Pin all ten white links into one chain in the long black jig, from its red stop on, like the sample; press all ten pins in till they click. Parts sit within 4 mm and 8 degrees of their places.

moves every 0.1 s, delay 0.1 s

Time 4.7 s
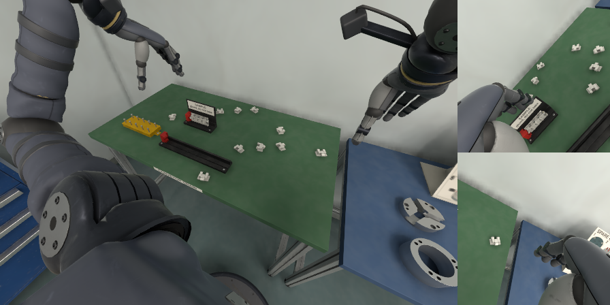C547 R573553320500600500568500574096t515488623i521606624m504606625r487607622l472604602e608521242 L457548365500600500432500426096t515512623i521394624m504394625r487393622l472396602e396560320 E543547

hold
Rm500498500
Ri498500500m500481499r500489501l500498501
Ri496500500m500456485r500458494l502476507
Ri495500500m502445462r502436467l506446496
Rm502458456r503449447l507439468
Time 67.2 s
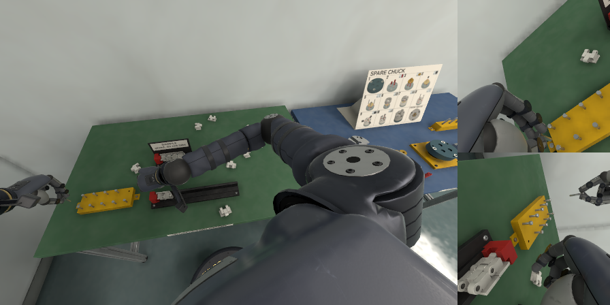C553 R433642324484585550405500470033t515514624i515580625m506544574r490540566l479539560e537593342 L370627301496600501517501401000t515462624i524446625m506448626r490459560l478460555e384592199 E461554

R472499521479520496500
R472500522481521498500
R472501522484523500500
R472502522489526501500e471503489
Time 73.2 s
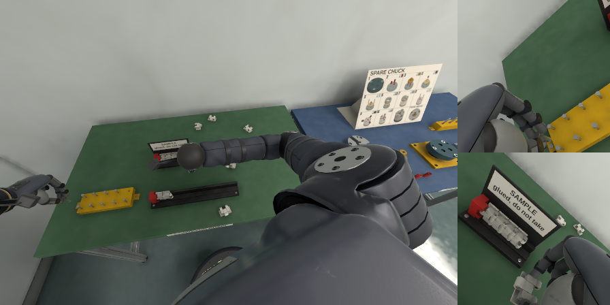C553 R467640339498600499474501597016t514526624i515568625m507545563r490543556l478542551e551603335 L370627301496600501517502401000t515462624i524446625m506448626r490459560l478460555e384592199 E461554

R517537510499506499500
R508530505500504499500
R503521501
R500512499
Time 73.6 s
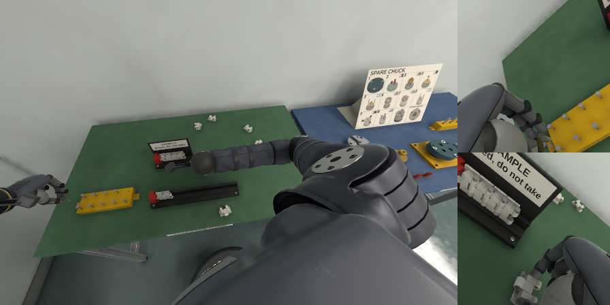C553 R474654342498600497483502598016t514526624i515568625m507545563r490543556l478542551e560605331 L370627301496600501517502401000t515462624i524446625m506448626r490459560l478460555e384592199 E461554

R500507500
R500504500
R500503500
hold
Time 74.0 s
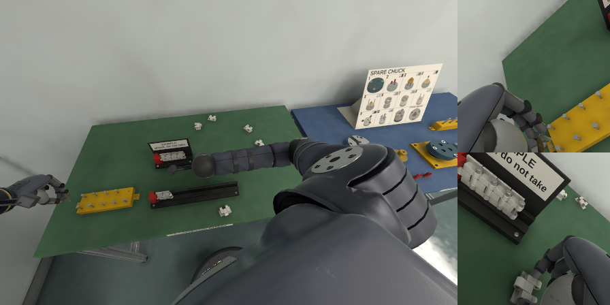C553 R474657342498600498483502598016t514526624i515568625m507545563r490543556l478542551e560606330 L370627301496600501517502401000t515462624i524446625m506448626r490459560l478460555e384592199 E461554

hold
hold
Rt500506499i501494499 L504496501
R500499500t500501500i500499500 L508493501
Rt500498500i500501500 L515493503
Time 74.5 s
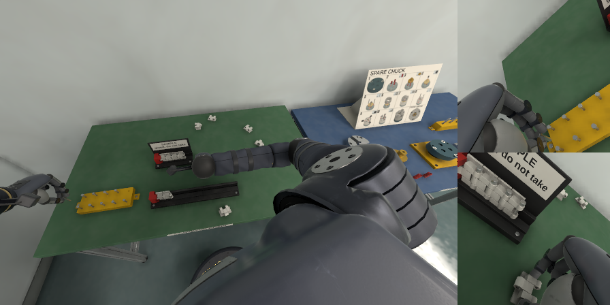C553 R474657342498600498483502598016t514525624i515568625m507545563r490543556l478542551e560606330 L371626302496600501517502401000t515462624i524446625m506448626r490459560l478460555e384592199 E461554

R500498500t500497500i500503500 L520495504
R501494500t500496500i500504500 L526499505
R501490501500499500500t500493500i500507500m500499503r500499502l500499501 L531502505
R501488501500496502500m500500506r500497503l501498505 L534504506
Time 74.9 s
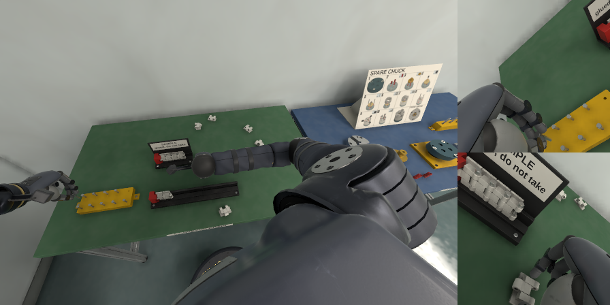C553 R474655342498600498483502598022t514522624i515572625m507545563r490543556l478542551e560606330 L380624303496600501517502401000t515462624i524446625m506448626r490459560l478460555e384593200 E461554

R500488502499491504500t501496500m500500506r500498506l500499504 L535504506
R501492503498483507500m500500506r500499504l501498504 L536505507
R502495506497477509500m500499505l500499504 L535504507
R502498506496474510500m500499504r500501504l501499504e534470508 L536504506500501500500
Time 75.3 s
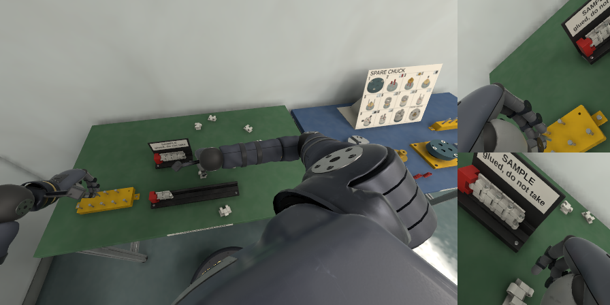C553 R474651343491600495465502594029t515517624i515576625m507544571r490540561l478539556e566602332 L395626306496600501517502401000t515462624i524446625m506448626r490459560l478460555e387597204 E461554

R501499507495473510500l500501503 L535504506
R501500507493472509500r500500502l501500502 L534505506
R501500507492473509500m500500501r500500502l500500501 L534505507
R501499507493476508500r500499501 L531504506
